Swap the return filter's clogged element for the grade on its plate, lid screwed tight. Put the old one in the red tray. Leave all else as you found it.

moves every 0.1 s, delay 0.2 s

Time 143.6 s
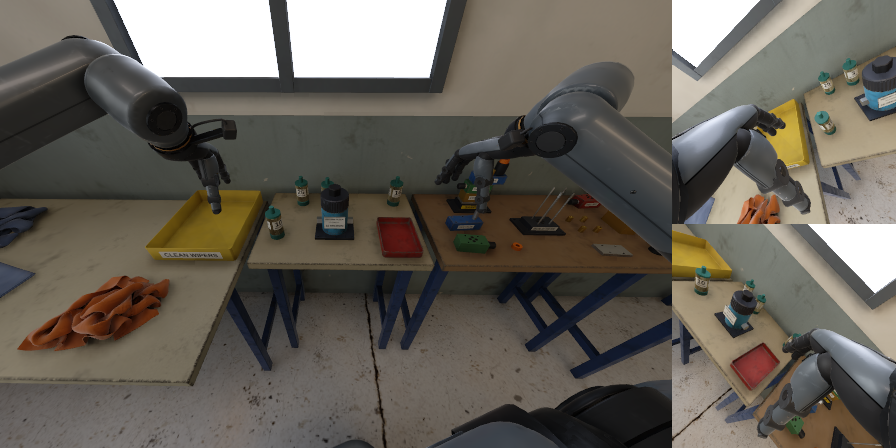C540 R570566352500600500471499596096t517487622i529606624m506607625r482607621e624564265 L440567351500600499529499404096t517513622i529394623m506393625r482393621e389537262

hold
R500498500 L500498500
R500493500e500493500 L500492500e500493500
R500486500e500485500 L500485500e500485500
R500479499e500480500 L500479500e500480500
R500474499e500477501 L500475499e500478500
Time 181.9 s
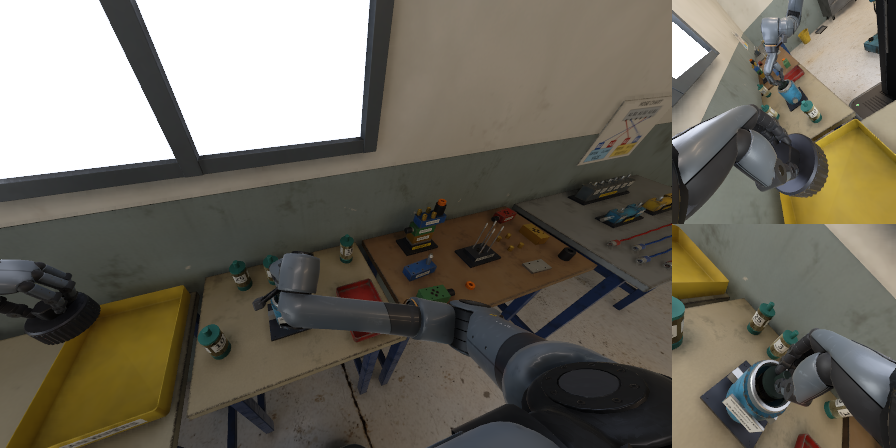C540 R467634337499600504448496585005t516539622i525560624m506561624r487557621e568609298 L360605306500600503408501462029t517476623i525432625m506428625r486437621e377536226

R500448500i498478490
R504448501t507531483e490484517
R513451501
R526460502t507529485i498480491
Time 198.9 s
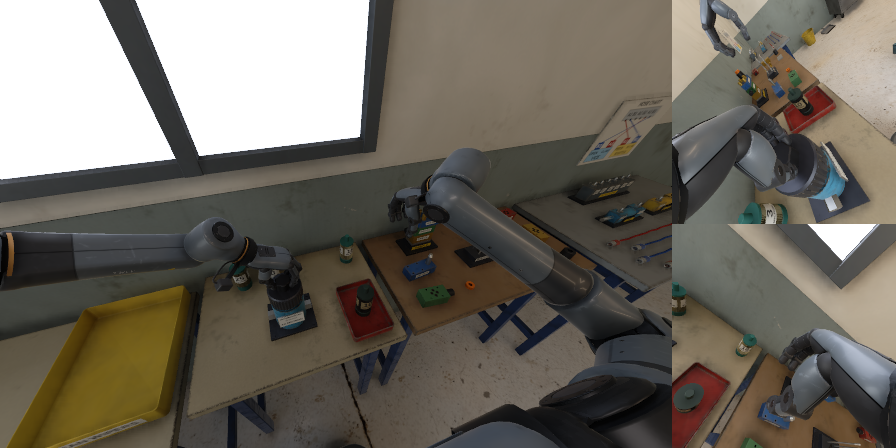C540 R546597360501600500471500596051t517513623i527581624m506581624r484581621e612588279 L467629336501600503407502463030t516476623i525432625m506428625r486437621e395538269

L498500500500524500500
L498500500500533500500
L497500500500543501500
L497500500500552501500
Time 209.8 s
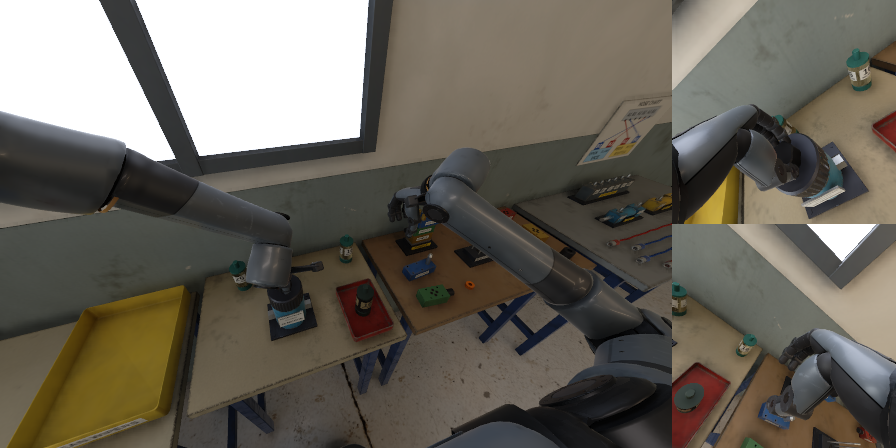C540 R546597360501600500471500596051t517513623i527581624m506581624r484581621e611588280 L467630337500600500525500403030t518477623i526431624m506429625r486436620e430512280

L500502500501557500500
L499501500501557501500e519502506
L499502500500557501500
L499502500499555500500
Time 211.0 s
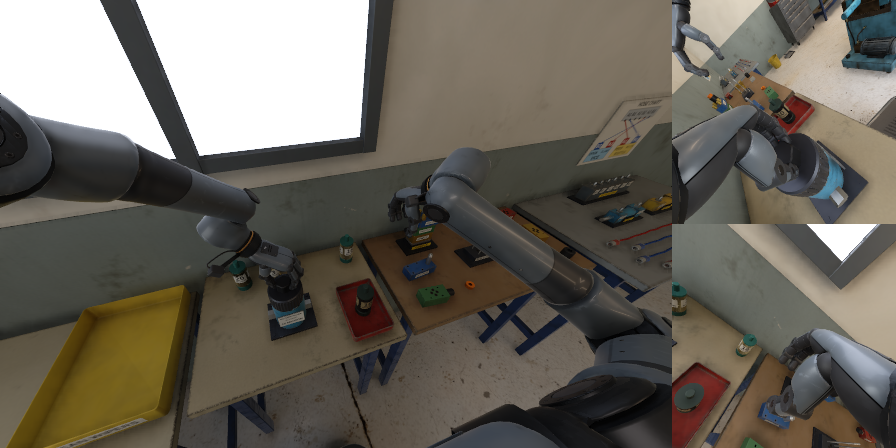C540 R546597360501600500471500596051t517513623i527581624m506581624r484581621e612588280 L467630337500600500400500494030t517477623i526431624m506429625r486436620e435516283

L500500500500496500500t500501500i500499500m500499500r500499500
L500500500500490500500t500501500i500499500m500499500r500498500
L501500500500478500500t500501500i500498500m500498500r500497500
L501499500500464500500t501501500i500498500m500498500r500497500
L501499500500452499500t501505500i501495500m500495500r499493500
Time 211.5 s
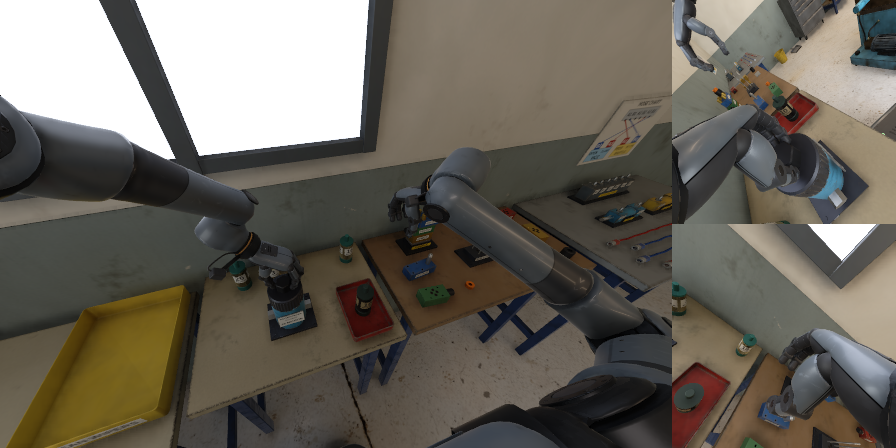C540 R546597360501600500471500596051t517513623i527581624m506581624r484581621e612588280 L467630337500600500401500483035t517480624i526428625m506427625r486435620e435515282

L502499500500445499500t501511500i501490500m500490500r499487500
L502499499500443499500t500509500i501492500m500493500r499488500
L500500499500442500500t499504500i500496500m500497500r499492500
L499500500500442500500t499499500e478513502
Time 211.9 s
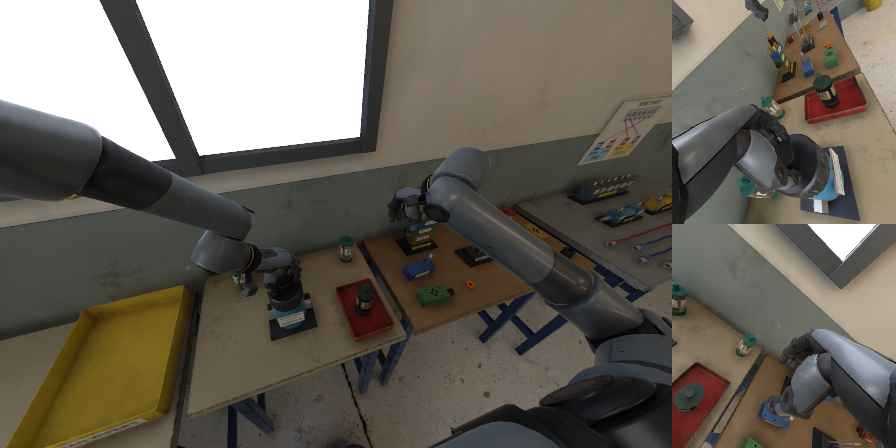C540 R546597360501600500471500596051t517513623i527581624m506581624r484581621e612588280 L468630337500600500438500421050t518487624i526421625m506420625r485424621e433508278

L498500501500442500500
L499500502500442500500
L500500502500443501500e528513517
L500500502500442501500
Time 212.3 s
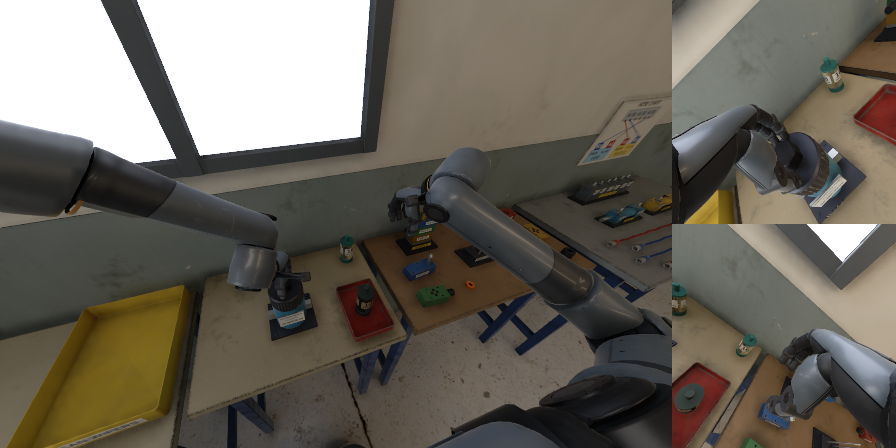C540 R546597360501600500471500596051t517513623i527581624m506581624r484581621e612588280 L468630337501600499521499402053t517488624i527419625m506418625r484419621e427511278

L500500501501442500500
L499501501501442500500
L498501501500442500500
L498501501500443500500
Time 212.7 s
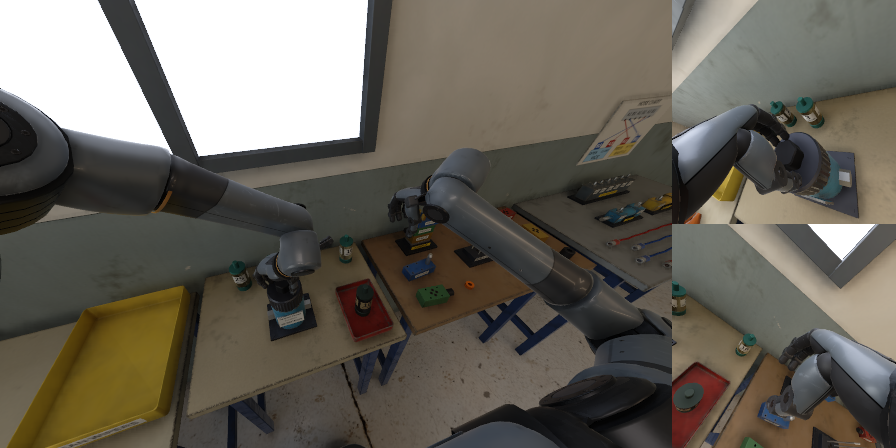C540 R546597360501600500471500596051t517513623i527581624m506581624r484581621e611588280 L467630337500600500588500453053t517488624i527419625m506418625r484419621e437519285

L499500500500443500500e510531511
L500500499500442500500
L500500499500442499500
L499501499500443499500
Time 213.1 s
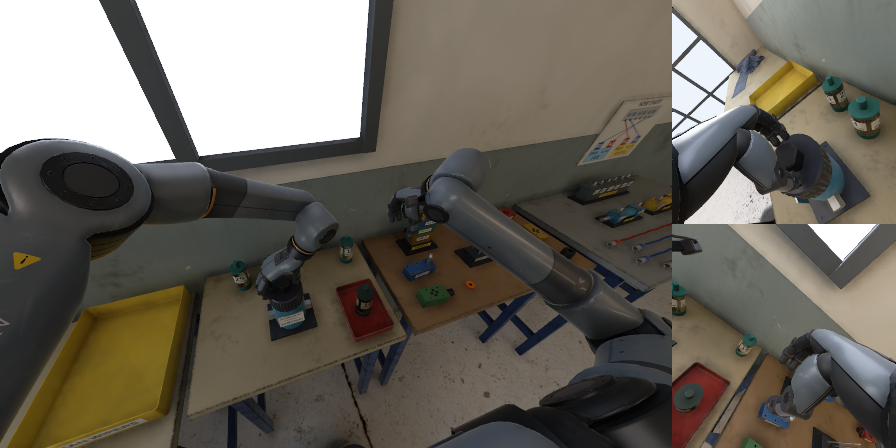C540 R546597360501600500471500596051t517513623i527581624m506581624r484581621e612588279 L467630337500600500593500537053t517488624i527419625m506418625r484419621e443532290

L498501500500443499500
L499501500500442499500
L499500499500442500500e472512496
L500500499500442500500
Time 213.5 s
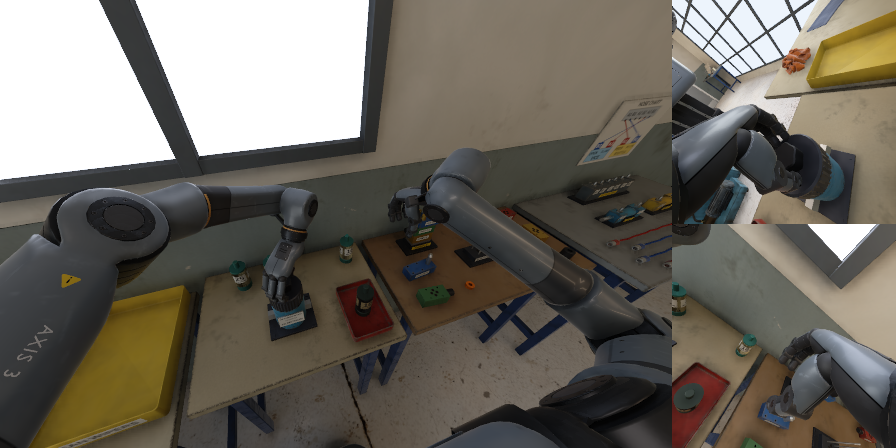C540 R546597360501600500471500596051t517513623i527581624m506581624r484581621e612588279 L467630337500600500531500595053t517488624i527419625m506418625r484419621e439545293

L500500500501442500500
L500500500501442499500
L500500499501442499500e450487477
L500500500501443499500
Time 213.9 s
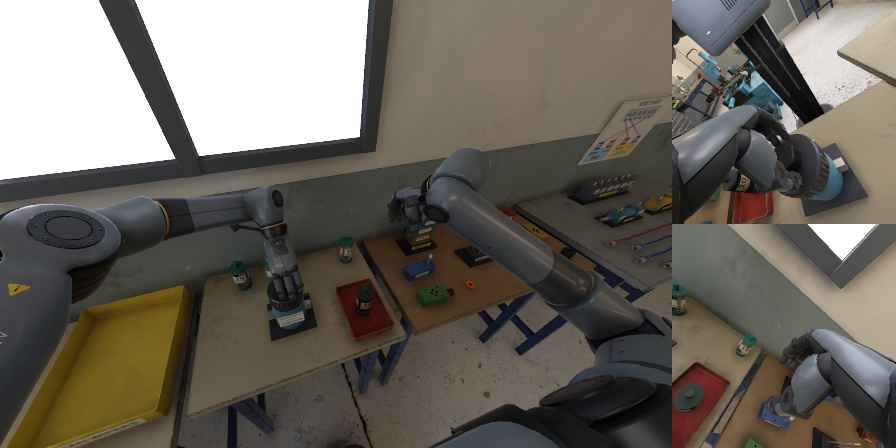C540 R546597360501600500471500596051t517513623i527581624m506581624r484581621e612588279 L467630337499600500447500585053t517488624i527419625m506418625r484419621e425549290

L501499500501444499500
L501499500501453499500
L501500499501466499500
L501500499501482499500
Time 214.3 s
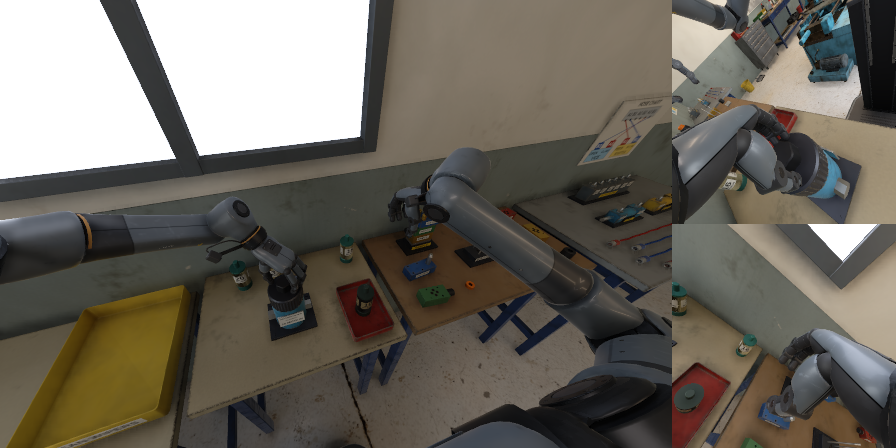C540 R546597360501600500471500596051t517513623i527581624m506581624r484581621e612588280 L467630337500600499402500518053t517488624i527419625m506418625r484419621e406543280

L501500500501494500500
hold
hold
Lt500497500i500503500m500504500r500503500
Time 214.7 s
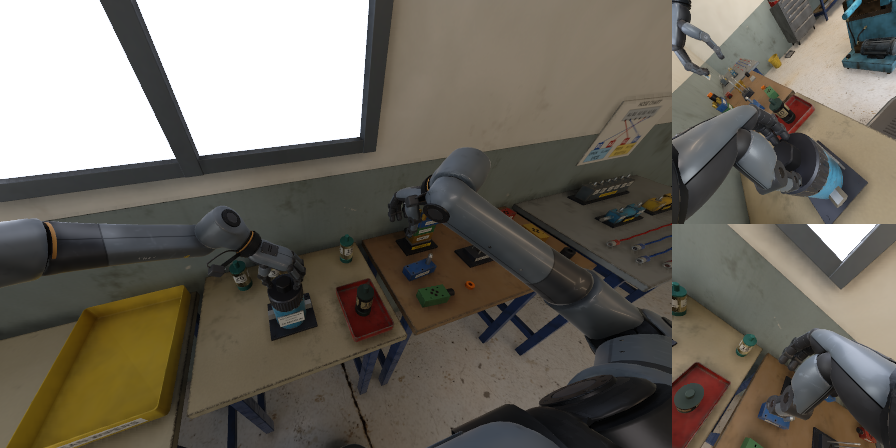C540 R546597360501600500471500596051t517513623i527581624m506581624r484581621e612588280 L467630337500600500400500493053t517488624i527419625m506418625r484419621e400540275

Lt500492500i499508500m500509500r501508500
Lt500488500i499512500m500513500r501512500
Lt500489500i499512500m500513500r501512500
Lt500489500i499506500m500503500r501506500
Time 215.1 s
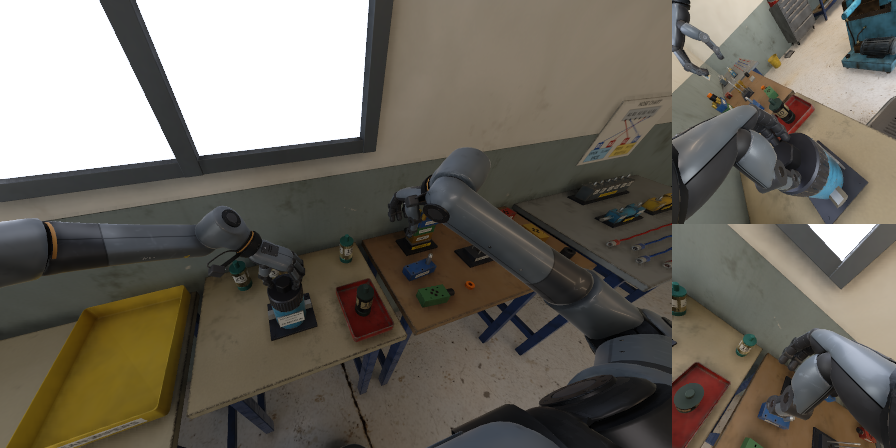C540 R546597360501600500471500596051t517513623i527581624m506581624r484581621e612588280 L467630337500600500400500494042t517483624i526424625m506425625r485424621e400540275

Lt501493498i500504499m500504498r500505500
Lt502475492i499513496m500508496
Lt504462485i498522493m500514495
L500500500500502500500t503469490i499518495m500511496
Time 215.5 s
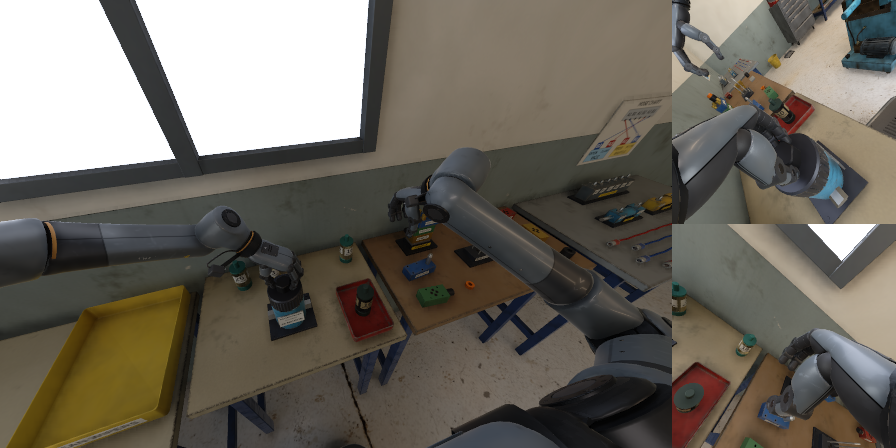C540 R546597360501600500471500596051t517513623i527581624m506581624r484581621e612588280 L467630337500600500400500494033t517479624i526429625m506428625r486434621e400540275

L500500500500510500500t503467489i498520494m500514496r500502500
L500501500500521500500t503468489e512505511
L500501500500536501500t504469490i498519495
L500501500500548501500t504467488i498520493
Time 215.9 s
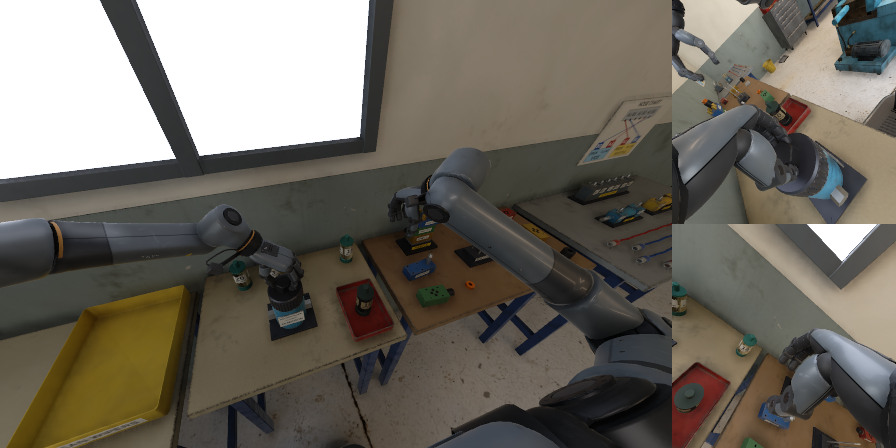C540 R546597360501600500471500596051t517513623i527581624m506581624r484581621e612588280 L467630337500600500400500504031t516477623i526430625m506428625r486436621e401541276

L500501500500554501500t505463486i498522493m500515495
L500501500500556501500t506459483i498524491m500516494
L500501499500556501500t506457481i498525491m500517494
L500501499500556501500
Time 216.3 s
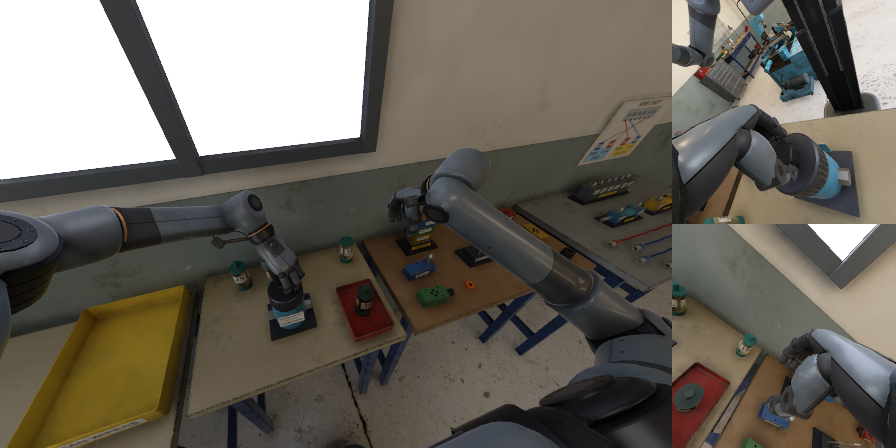C540 R546597360501600500471500596051t517513623i527581624m506581624r484581621e612588279 L467630337501600501427500569031t516477624i526431625m506429625r486437621e413546285

L501501498500556501500
L501501498500556502500e538493508
L501501498500556502500
L501501497500556501500
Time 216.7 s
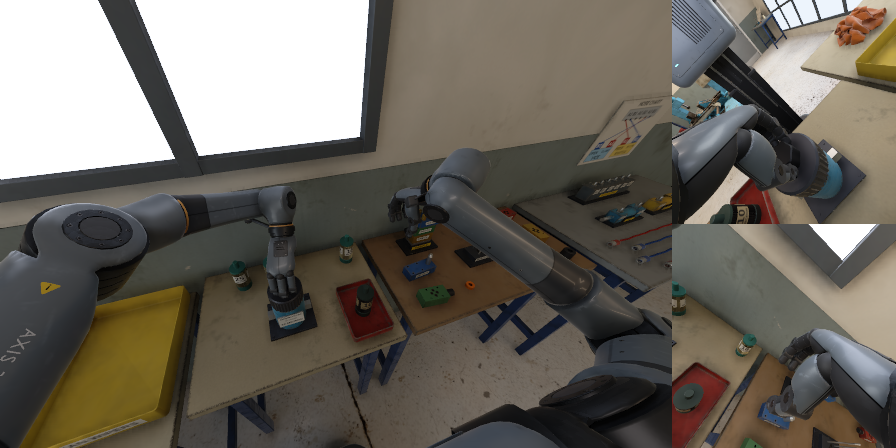C540 R546597360501600500471500596051t517513623i527581624m506581624r484581621e612588279 L467630337501600500501500600031t516477624i525431625m506429625r486437621e431550291

L501501497500556501500
L500501497500556501500e512469496
L500500497500557501500
L500500497500557501500
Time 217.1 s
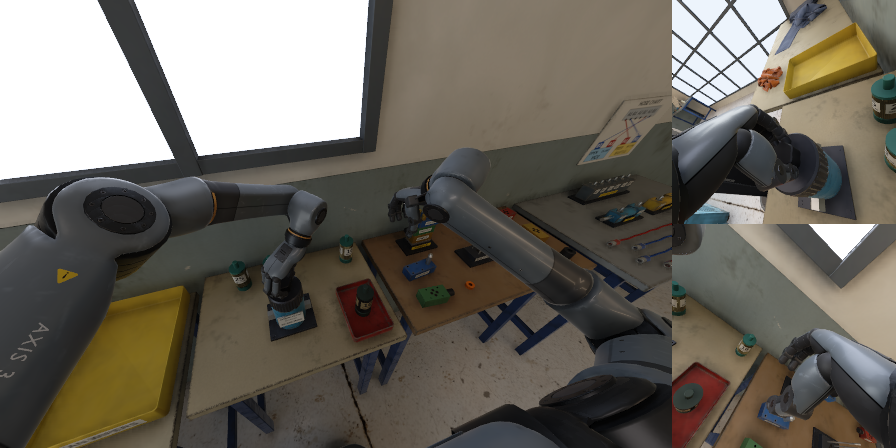C540 R546597360501600500471501596051t517513623i527581624m506581624r484581621e612588279 L467630337501600500574500567031t517477624i526431625m506429625r486437621e441542292

L499500497500556501500
L499500497500556500500
R498499499 L499500497500556500500
L499500497500556501500e485472486
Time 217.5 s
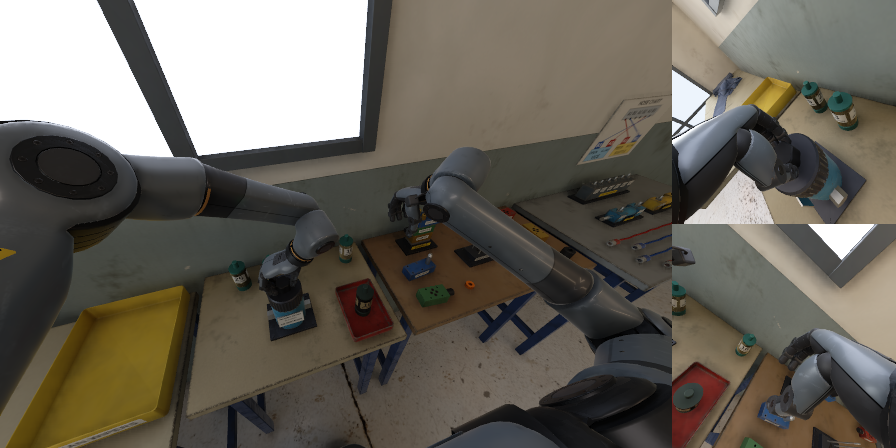C540 R546597360501600500471500596051t517513623i527581624m506581624r484581621e611588279 L467630338500600500600500490030t517477624i526431625m506429625r486437621e442528289

L499500497500556501500
L499500498500556500500
R500500499 L499500498500556500500e475483484
L499500498500556500500
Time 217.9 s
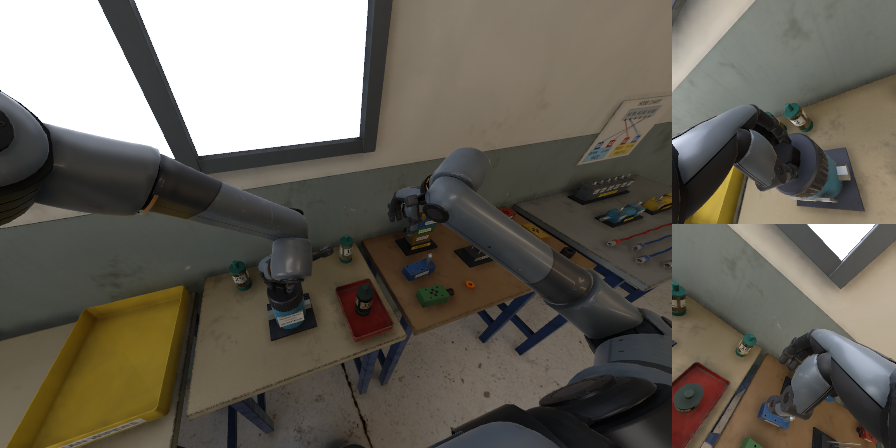C540 R546597361501600500471500596051t517513623i527581624m506581624r484581621e611588280 L467630337499600500559500419030t517477623i526431625m506429625r486437621e435517284

R499500500 L499500498500556500500
L499501499500556500500e498488491
L499501500500556500500
L499501500500555500500
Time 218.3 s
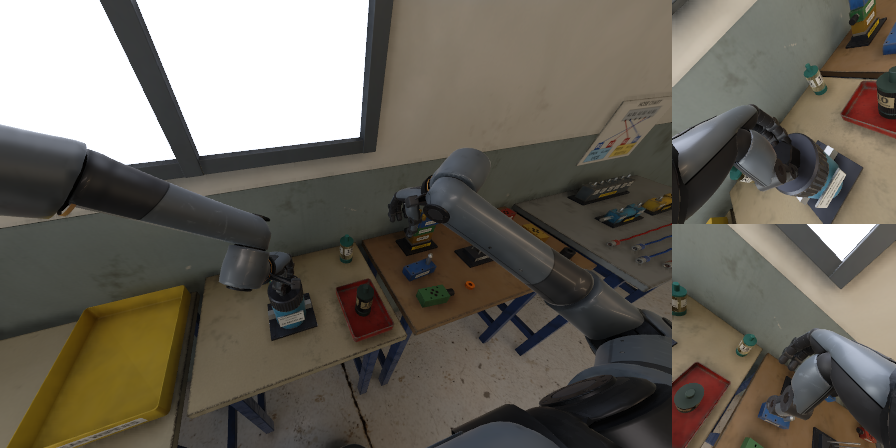C540 R546597360501600500471500596051t517513623i527581624m506581624r484581621e612588280 L468631337500600500481500402030t516477623i526431625m506429625r486437621e426512278

L499501500500549500500
L498501500499543500500
L498501500499536500500
L499501500499530500500
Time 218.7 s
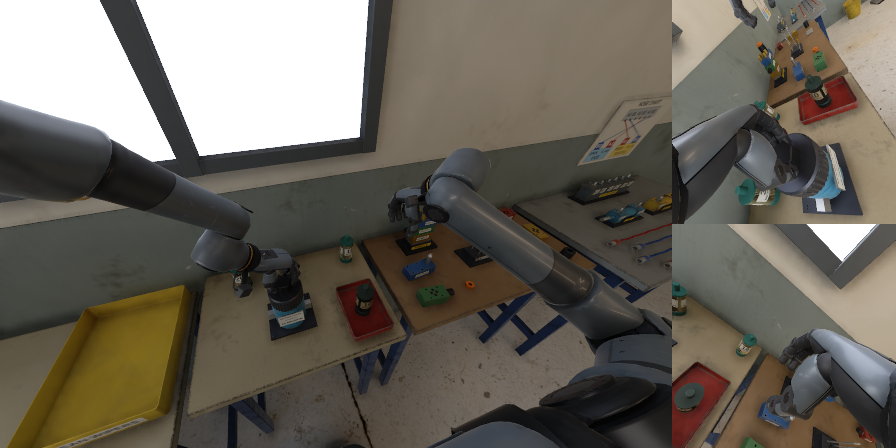C540 R546597361501600500471500596051t517513623i527581624m506581624r484581621e611588280 L467631337500600501418500442030t517477623i526431625m506429625r486437621e434509279

L500501500500525500500
L500501499500521500500
L500501499499517500500
L500501498499514500500t499458481i498527490
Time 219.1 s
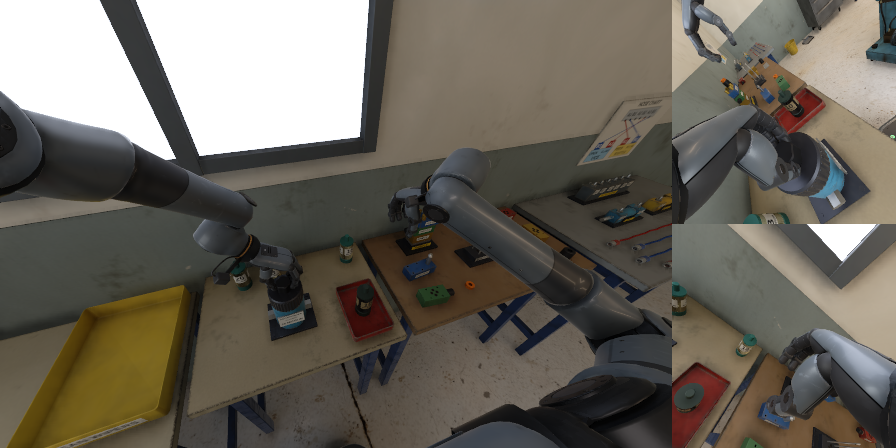C540 R546597360501600500471500596051t517513623i527581624m506581624r484581621e612588280 L467631337500600501402500480030t521477623i526430625m506430625r486437621e436514282

L500501498499509500500
hold
Lt497459482
hold
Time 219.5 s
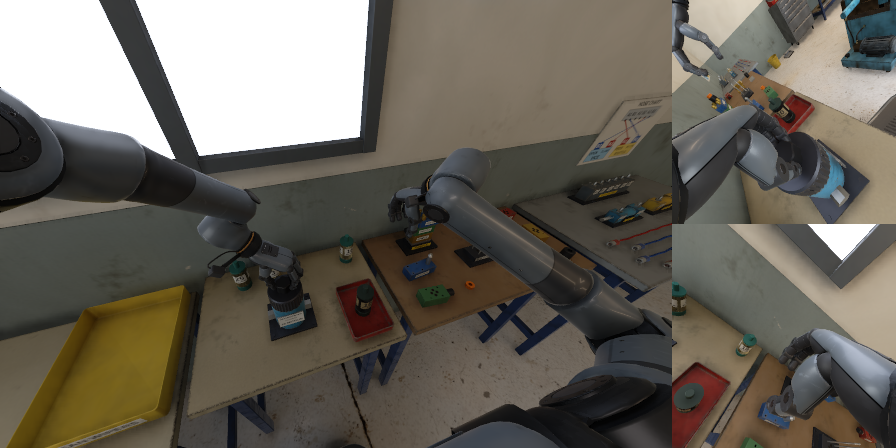C540 R546597360501600500471500596051t517513623i527581624m506581624r484581621e612588280 L467631337500600501400500495030t522476623i526430625m506430625r486437621e436516283

Lt496468489i498521494m500511496
L500500498t498488498i500507499m500504499
L500499498t500501500i500499500m500499500r500499500
Lt500501500i500499500m500499500r500498500
L500497499t500501500i500498500m500499500r500497500
L500489499t500501500i500498500m500498500r500497500
L500478499t499505499i500495499m500495499r499493500
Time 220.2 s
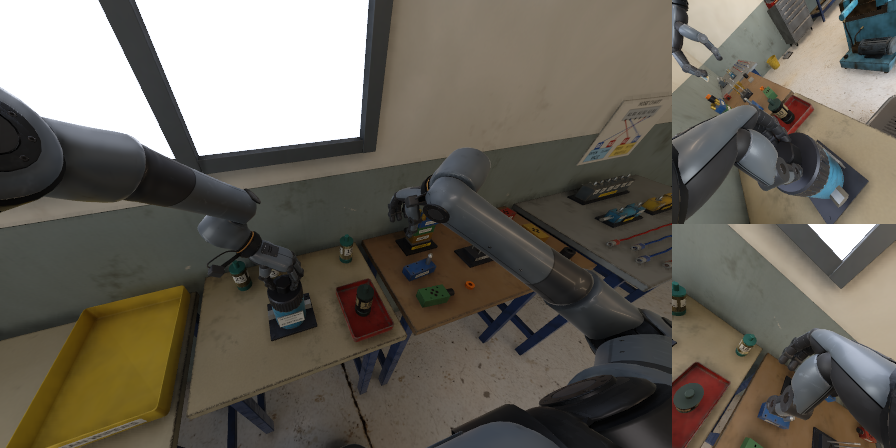C540 R546597360501600500471500596051t517513623i527581624m506581624r484581621e612588279 L467630337500600500400500496035t522479624i526428625m506428626r486436621e436516283

L498467497t497510499i501491499m500490498r499488500
L495460493500499500500t496513500i501487500m500486499r499486501
L489460484500495500500t496515500i501484500m500485500r499484501
L482465476500492500500t498515500i502484500m500485500r498482500e486467467
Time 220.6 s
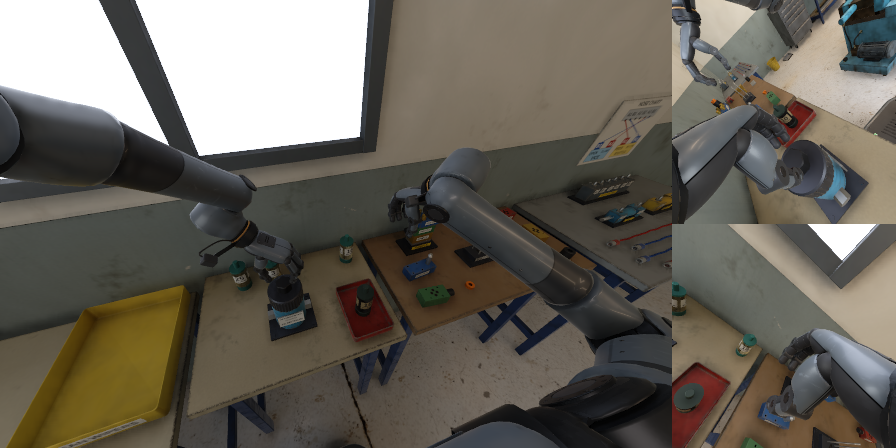C540 R546597360501600500471500596051t517513623i527581624m506581624r484581621e612588279 L466620336500600500400500496049t520486623i527421625m506420624r485426621e437510280

L478470471500489500500t499510500i501491500r499485499e474471463
L477476470499488500500m500495500r499490499e467477461
L481482476499491499500t499502500e470486466
L487488483499495500500e478493475
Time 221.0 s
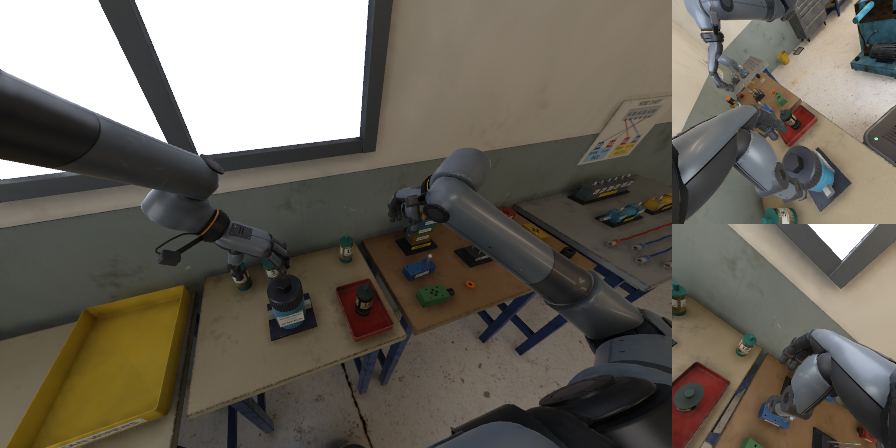C540 R546597360501600500471500596051t517513623i527581624m506581624r484581621e611588280 L458605326500600501401500483082t517502623i528404625m506404624r483406621e430497266

L494494492
L499498499500499500500
hold
L500501500
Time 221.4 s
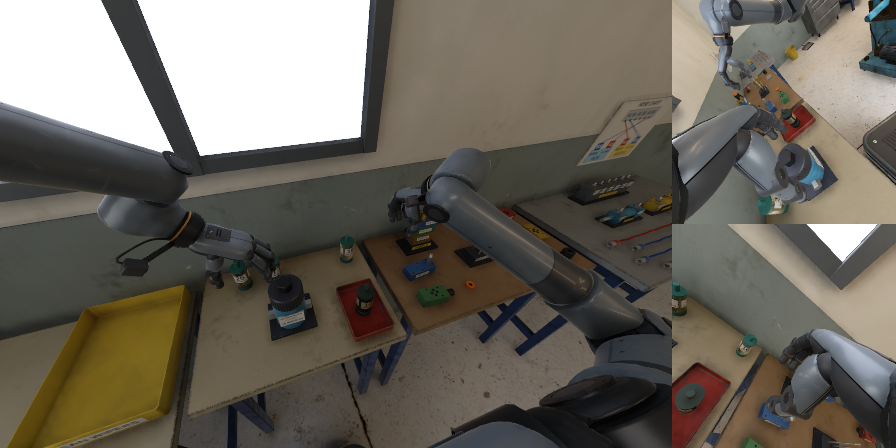C540 R546597360501600500471500596051t517513623i527581624m506581624r484581621e612588280 L454601320500600500403500476084t517504623i528404625m506403625r483403621e421492255

hold
hold
hold
hold
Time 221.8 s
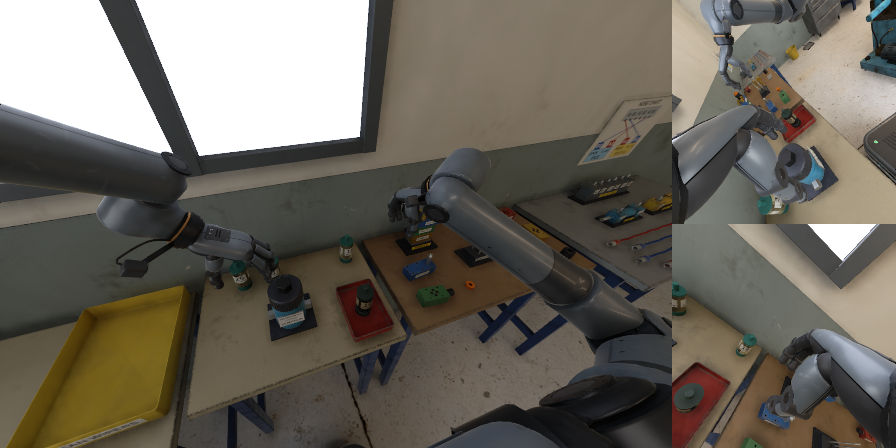C540 R546597360501600500471500596051t517513623i527581624m506581624r484581621e612588280 L454601320500600500403501475084t517504623i528404625m506403625r483403621e420492255

hold
hold
hold
hold
hold
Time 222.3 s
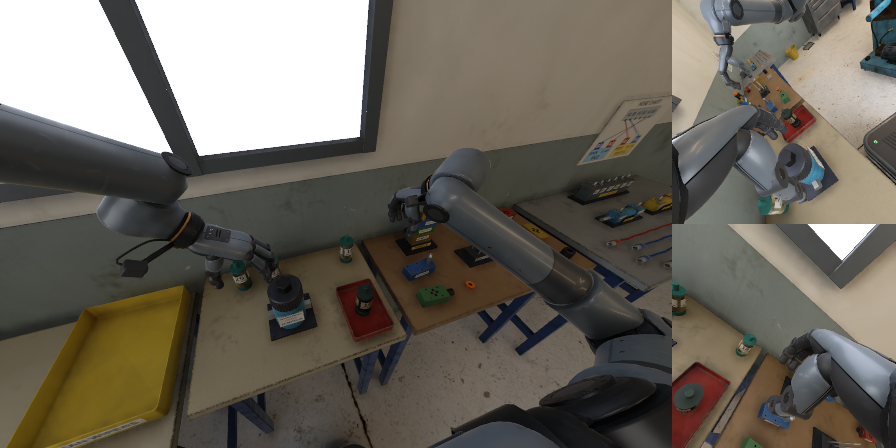C540 R546597360501600500471500596051t517513623i527581624m506581624r484581621e612588280 L454601320500600500403500475084t517504623i528404625m506403625r483403621e420492255

hold
hold
hold
hold
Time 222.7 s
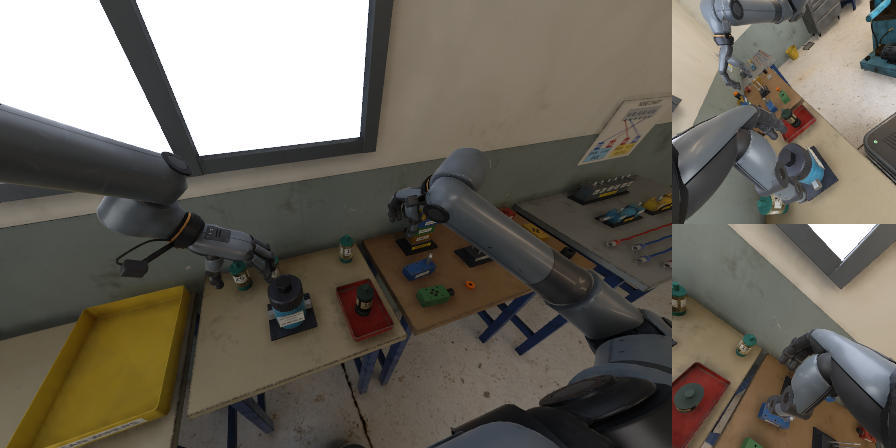C540 R546597360501600500471500596051t517513623i527581624m506581624r484581621e612588280 L454601320500600500403500475084t517504623i528404625m506403625r483403621e420492255

hold
hold
hold
hold
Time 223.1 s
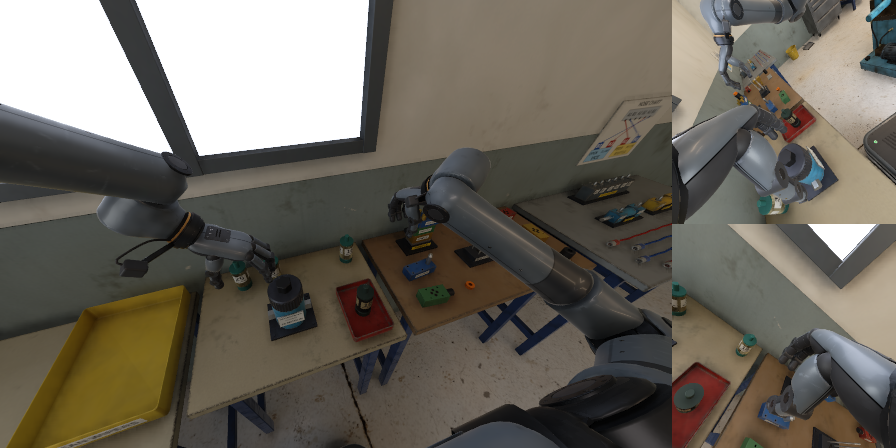C540 R546597360501600500471500596051t517513623i527581624m506581624r484581621e612588280 L454601320500600500403500475084t517504623i528404625m506403625r483403621e420492255

done
